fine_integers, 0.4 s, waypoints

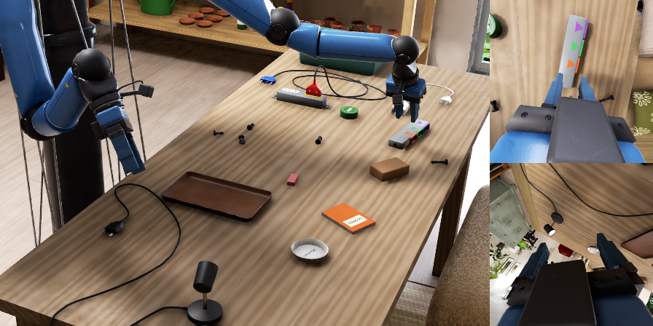R 573 -169 209, 61 6 -79, -69 52 -50, 94. L 537 693 95, -13 34 -93, 94 35 0, 33. Base. Camera 1828 -837 970, -70 53 -47, 59 80 2
57341,-16920,20894,-12484,21778,-3542,9400,53678,69309,9475,-16075,-23164,-3023,3300,0,0,0

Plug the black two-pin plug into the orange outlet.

57415,-16890,19214,-12480,21769,-3550,9400,53775,69353,7761,-16081,-23164,-3040,3300,1,-1,-1
